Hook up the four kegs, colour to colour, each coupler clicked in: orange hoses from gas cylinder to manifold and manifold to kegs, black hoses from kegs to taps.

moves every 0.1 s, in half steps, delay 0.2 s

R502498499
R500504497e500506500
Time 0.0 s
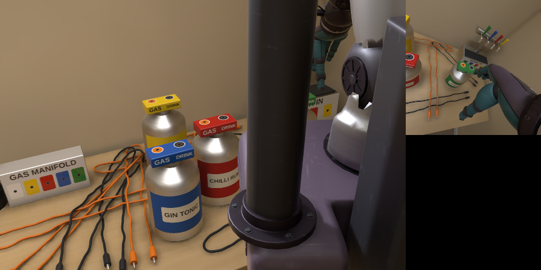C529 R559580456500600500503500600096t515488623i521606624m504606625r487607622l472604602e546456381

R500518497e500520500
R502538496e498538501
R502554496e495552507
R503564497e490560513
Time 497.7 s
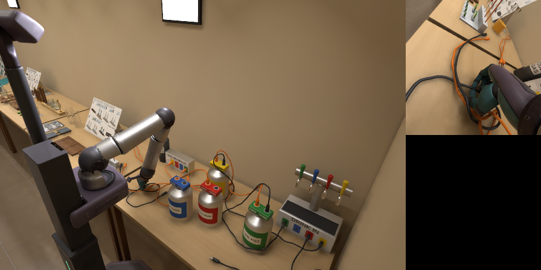C529 R407749535500600500447500585000t517536608i519553609m506544574r490540566l478539560e453615505

Rt502517489i503484488m500500497r500500497
Rt502518489i503483488m500500497l501500497
Rm500500497r500500497l501500497
Rm500500497r500500497
Rm500500497r500500497l500500498
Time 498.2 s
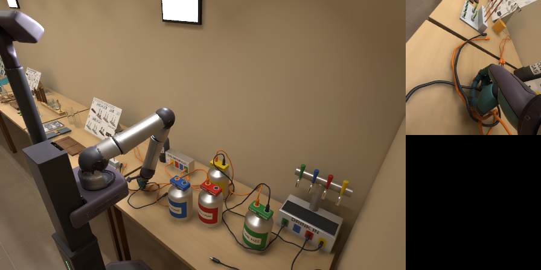C529 R407749535500600500447500585000t518537606i520553607m507544571r490540563l479539557e453615505

Rm500500497r500500497l500500498
Rm500500497l500500498
Rm500500497r500501497l500501498
Rm500500497l500501498
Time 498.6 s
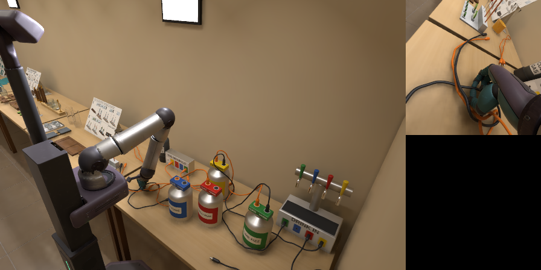C529 R407749535500600500447500585000t518537606i519553607m507544567r490540560l479539554e453615505

R505496503m500500497
R513492512m500501498r500501498l500501498e518500476
R525486523e525496462
R536478535500498502500m500501499r499501499l500501499e534494446
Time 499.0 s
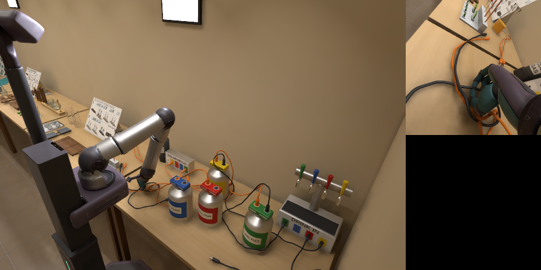C529 R407749535500600500447500585000t518537606i519553607m507544564r490541558l479540552e453615505

R546466546r499502499e537490433
R554450556500502500500e545494413
R559438557500506498500e546494405
R559426557497512496500
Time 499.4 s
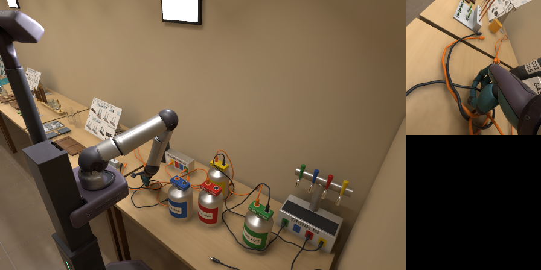C529 R413745541499600500446500584000t518537606i519553607m507545563r490542556l478541551e458614498

R556418556495516497500
R549410551493520497500
R540404545493524497500e484438473
R532396538491524496500e470420482
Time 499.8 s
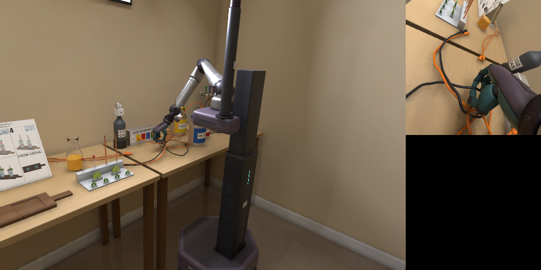C518 R437635621502600501413502451000t518537606i519553607m507545562r490543556l478541551e503512662

R470394524504526491500e515416462
R475392519504524491500e518418460
R479390517502524491500e524422458
R480388514502524491500e526426458
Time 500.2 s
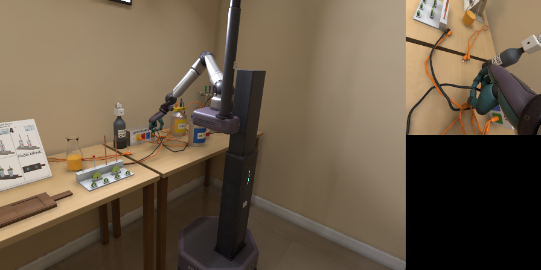C518 R431617627508600503407508466000t518537606i519553607m507545562r490543556l478541551e508497657

R482388512502524491500e528432458
R486388511502524491500e530434455
R487386509502524491500e529438453
R491386508502526491500e531440453
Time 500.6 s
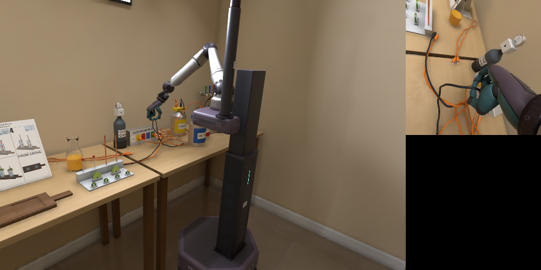C518 R428601630512599503404513477000t518537606i519553607m507545562r490543556l478541551e511488652

R493390506500524492500e527446454
R495400505500522492500e524454458
R498418502501518494500e519464463
R500438500501514494500e515474473
